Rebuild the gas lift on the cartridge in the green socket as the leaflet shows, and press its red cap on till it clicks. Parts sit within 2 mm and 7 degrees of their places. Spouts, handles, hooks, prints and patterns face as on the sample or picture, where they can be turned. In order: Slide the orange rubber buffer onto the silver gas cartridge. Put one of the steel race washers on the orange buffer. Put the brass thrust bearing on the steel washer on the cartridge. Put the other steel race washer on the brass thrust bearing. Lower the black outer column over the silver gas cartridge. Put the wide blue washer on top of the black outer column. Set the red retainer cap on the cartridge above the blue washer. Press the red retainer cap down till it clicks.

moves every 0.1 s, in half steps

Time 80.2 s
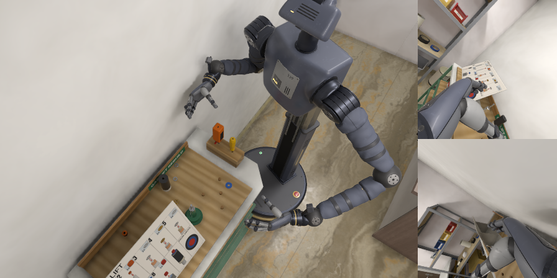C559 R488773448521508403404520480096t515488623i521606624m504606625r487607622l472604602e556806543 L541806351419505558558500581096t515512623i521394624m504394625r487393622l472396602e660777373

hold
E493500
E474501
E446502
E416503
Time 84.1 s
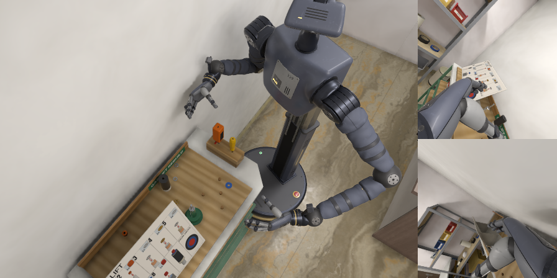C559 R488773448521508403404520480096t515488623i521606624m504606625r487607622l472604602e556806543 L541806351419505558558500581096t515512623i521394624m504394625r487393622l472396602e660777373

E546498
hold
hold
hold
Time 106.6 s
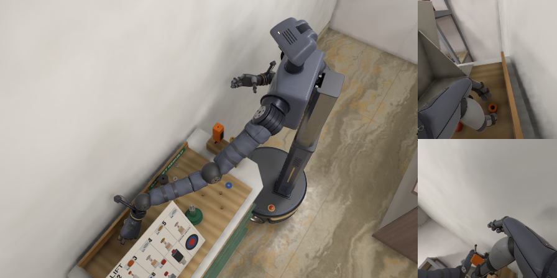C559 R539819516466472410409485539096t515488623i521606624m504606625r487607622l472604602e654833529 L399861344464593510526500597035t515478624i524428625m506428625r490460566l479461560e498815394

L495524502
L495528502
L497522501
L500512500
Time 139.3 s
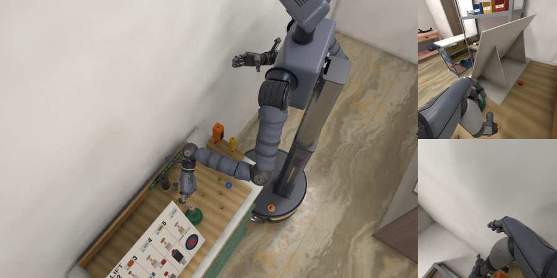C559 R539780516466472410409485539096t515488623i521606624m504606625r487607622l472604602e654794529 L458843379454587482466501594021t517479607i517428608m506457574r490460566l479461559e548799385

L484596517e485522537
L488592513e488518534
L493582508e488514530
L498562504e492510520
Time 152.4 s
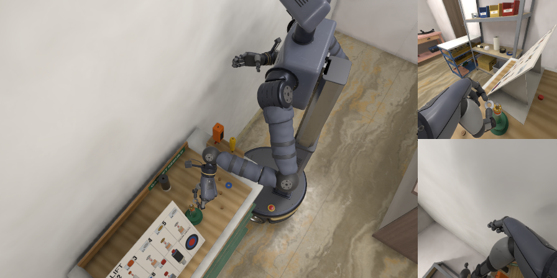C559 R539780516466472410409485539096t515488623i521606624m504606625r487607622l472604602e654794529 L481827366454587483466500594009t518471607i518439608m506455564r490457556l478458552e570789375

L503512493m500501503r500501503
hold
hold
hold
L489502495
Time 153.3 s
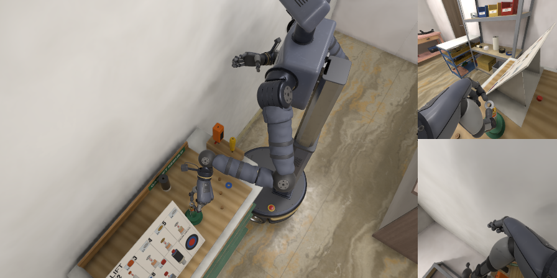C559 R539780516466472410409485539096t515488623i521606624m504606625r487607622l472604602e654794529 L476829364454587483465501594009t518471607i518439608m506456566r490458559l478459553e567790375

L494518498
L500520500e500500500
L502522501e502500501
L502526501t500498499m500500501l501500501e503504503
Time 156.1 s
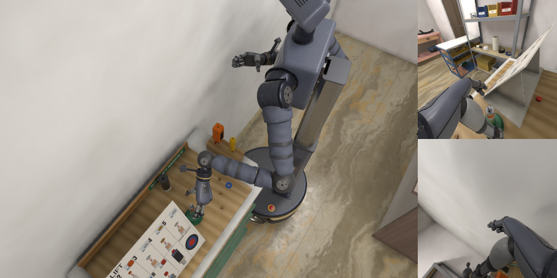C559 R539780516466472410409485539096t515488623i521606624m504606625r487607622l472604602e654794530 L476829363454587483466500594094t517509623i522396625m505403626r490460566l479461559e566789374

Lt498505499m502484500
Lm501494500
hold
Lt500496501i501502501m500502500
L498490504t500484502i500514501m500511500
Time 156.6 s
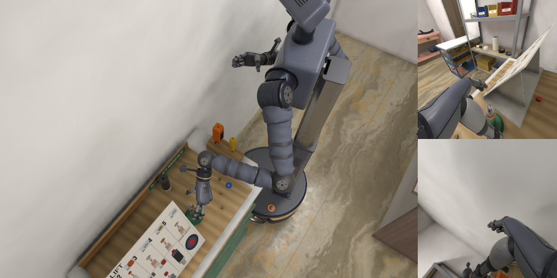C559 R539780516466472410409485539096t515488623i521606624m504606625r487607622l472604602e654794530 L476829363454587483465500594096t515511623i523395624m506394625r490460566l479461559e566789374

L494476508499502502500i500515501m500512500
L483470521498508506500t500494500m500512500
L472476536498514510500t500496500m500505500
L467486545497522512500t500499500i500501500m500501500e492496494
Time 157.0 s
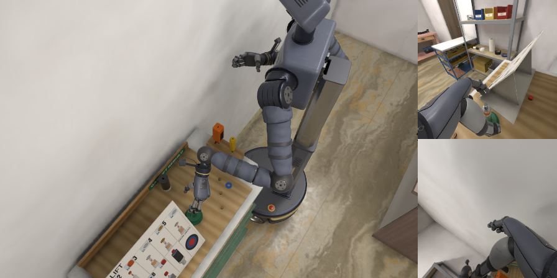C559 R539780516466472410409485539096t515488623i521606624m504606625r487607622l472604602e654794530 L473824367451585484469500595075t515498624i523410625m506408625r490460566l479461559e565790374

L468492545496528516500t500493500i500503500m500502500r500500499l500500499e501490492
L470498542497530518500t500499500i500501500m500501500r500501500l501500500e512490492
L474502537499530519500i500499500m500502500r500500501l500500501e517490494
L475502535499530519500r500500501l500500501e518488492
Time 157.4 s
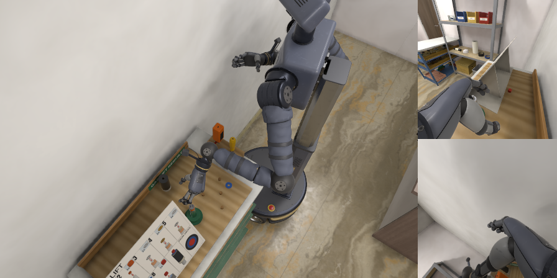C559 R539780516466472410409485539096t515488623i521606624m504606625r487607622l472604602e654794530 L465823378437578495492500600070t515495625i523411625m506410625r490460566l479461559e566788372

L476504533501530520500i500499500
L474506532501532518500
L473508534503532519500
L470510537503530519500e506494496
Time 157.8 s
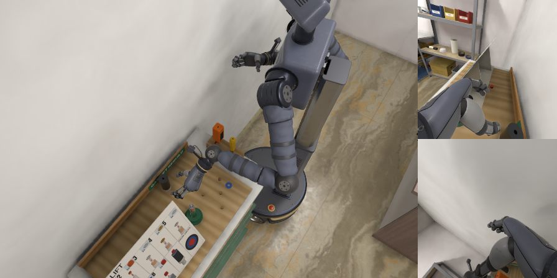C559 R539780516466472410409485539096t515488623i521606624m504606625r487607622l472604602e654794529 L459823385429569509513500599070t515496625i523410625m506410625r490460567l479461560e570786371

L469514539504530517500e499498497
L467522538505526515500e493508506
L469532539504520512500e489520515
L480536528503512508500e490522520
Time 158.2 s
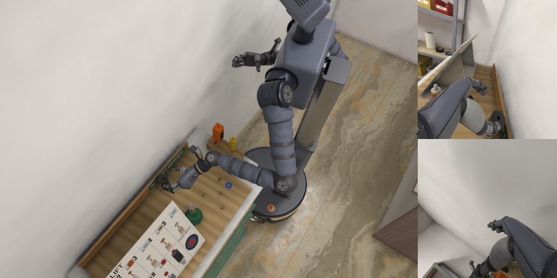C559 R539780516466472410409485539096t515488623i521606624m504606625r487607622l472604602e654794529 L451828395424559527534500594070t515496625i523410625m506410625r490460567l479461560e568787373

L490536513
L498524506
hold
hold
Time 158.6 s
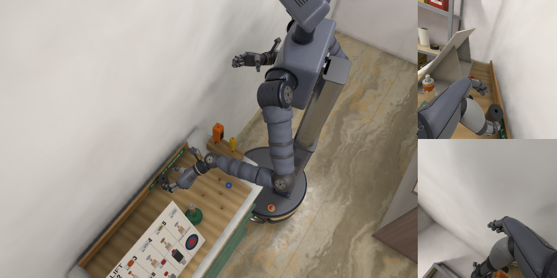C559 R539780516466472410409485539096t515488623i521606624m504606625r487607622l472604602e654794530 L450833397424558530536500593070t515496625i523410625m506410625r490460567l479461560e568790376

L501500498
hold
L493504501
L485510505
L477520508
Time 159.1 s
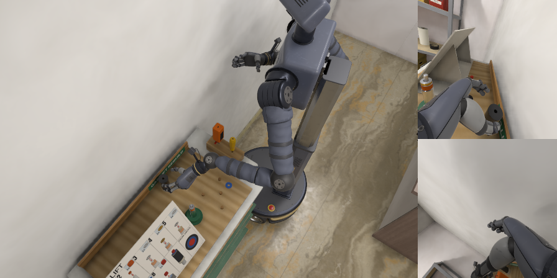C559 R539780516466472410409485539096t515488623i521606624m504606625r487607622l472604602e654794530 L449834397424558530536500593070t515496625i523410625m506410625r490460567l479461560e566791376

L474532511
L474536511e475520520
L477540510t500499500i500502500m500502500e476518521
L483534506t500496500i500505500m500505500e484516519
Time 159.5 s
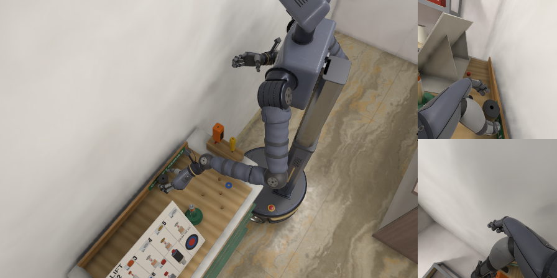C559 R539780516466472410409485539096t515488623i521606624m504606625r487607622l472604602e654794530 L443842399424558529536500593070t515496625i523411625m506411625r490460567l479461560e561796381

L491526505m500505500
L497514501t500496500i500505500m500505500
Lt500496500i500505500m500505500
Lt500496500i500505500m500505500
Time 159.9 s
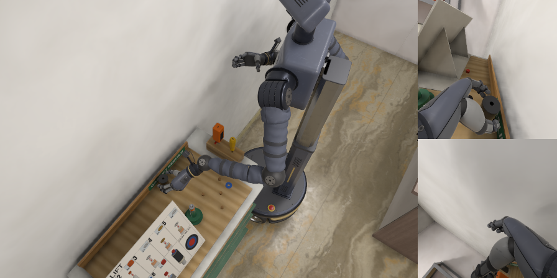C559 R539780516466472410409485539096t515488623i521606624m504606625r487607622l472604602e654794529 L442846400424558529536500593059t515491625i523417625m506417625r490460567l479461560e560798383

L500500500t500496500i500505500m500505500
Lt500496500i500505500m500505500
Lt500496500i500505500m500505500
Lt500496500i500505500m500505500
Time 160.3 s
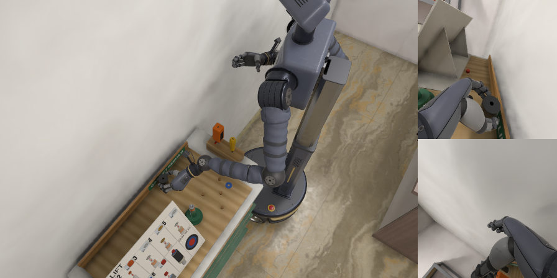C559 R539780516466472410409485539096t515488623i521606624m504606625r487607622l472604602e654794529 L442846400424558529536500593047t515486625i523424625m506424625r490460567l479461560e560798384

Lt500496500i500505500m500505500
Lt500496500i500505500m500505500
Lt500498500i500501500m500501500r500500499
Lt501490498i500503499m500503498r500500498l500500498
Lt501483497i499506498m500506497r500500497l501500497
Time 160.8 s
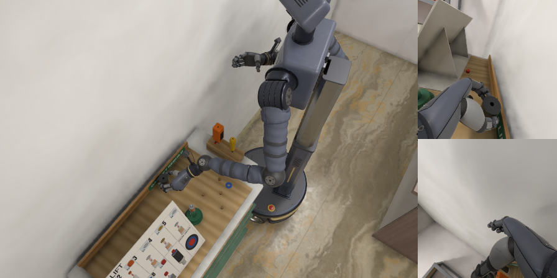C559 R539780516466472410409485539096t515488623i521606624m504606625r487607622l472604602e654794529 L442846400424558529536500593042t515484625i524427625m506427626r490460566l479461559e560798383

Lt501482496i499508498m500508497r500500497
L500492500t501482497i499509499m500510498r500500497l501499497
L500480500t501483497r500500497
L501464498t502483497r500500497l500500498
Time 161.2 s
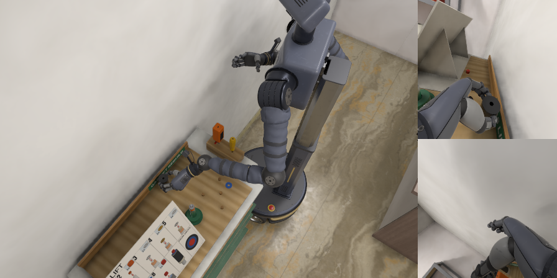C559 R539780516466472410409485539096t515488623i521606624m504606625r487607622l472604602e654794529 L442844400424558529536500593041t514483624i523427626m506427625r490460562l479460555e560797383

L503450497r500500497l500500498e502480475
L510430491499492502500e505478472
L520416482500484500500r500499497l500499498e511482479
L530414473500474500500e517490490
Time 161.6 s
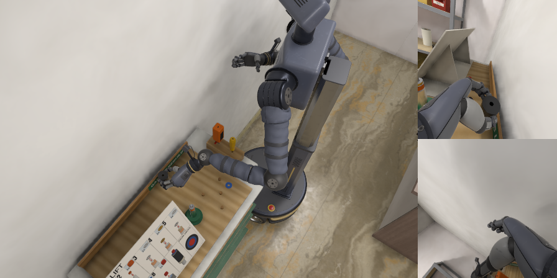C559 R539780516466472410409485539096t515488623i521606624m504606625r487607622l472604602e654794530 L444830397422558525530500595040t514483624i523427626m506427626r490460559l479460553e562793378

L537422468500466500500e518500503
L541436463500464500500t503483497i499509498r499499499l500499498e518508514
L544446462500462500500e516514519
L544454462499462502500e511516522
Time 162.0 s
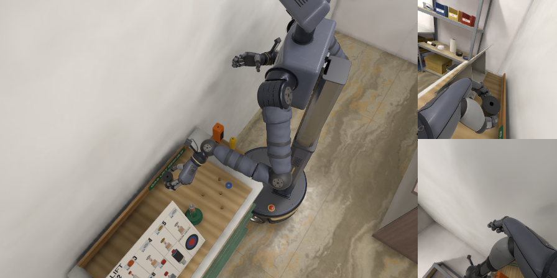C559 R539780516466472410409485539096t515488623i521606624m504606625r487607622l472604602e654794529 L453816389419558504505500600040t515483624i523427626m506427626r490458557l478458551e565794379

L543456459499462502500r500499499e504516521
L544460455500462500500e502516520
L548460452500462500500e501512518
L554458448497462501500e508506512
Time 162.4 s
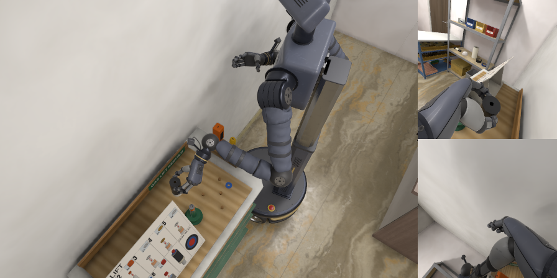C559 R539780516466472410409485539096t515488623i521606624m504606625r487607622l472604602e654794530 L462807379421558481477500597040t515483624i523427626m506427626r490458556l478458551e567797383

L558456444497466501500e513500505
L555464445500476500500e524494499
L546474452500486500500e533488494
L533492466e534488497
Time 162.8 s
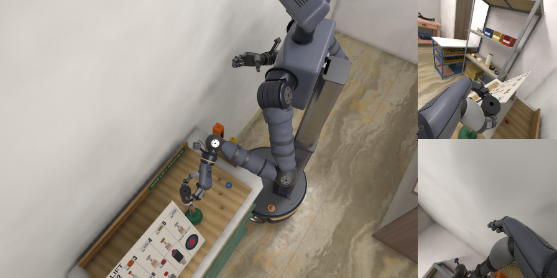C559 R539780516466472410409485539096t515488623i521606624m504606625r487607622l472604602e654794530 L474799366426558467459500591040t515483624i523427626m506427626r490458556l478458551e572796383

L518512482499496502500e525494502
L507516494500498500500
hold
hold
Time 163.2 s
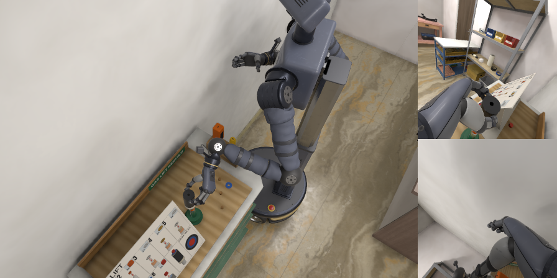C559 R539780516466472410409485539096t515488623i521606624m504606625r487607622l472604602e654794529 L476801364426558466458500591040t515483624i523428626m506427626r490458556l478458551e576795383

L502498501
hold
L502502501
L502510501500500496500
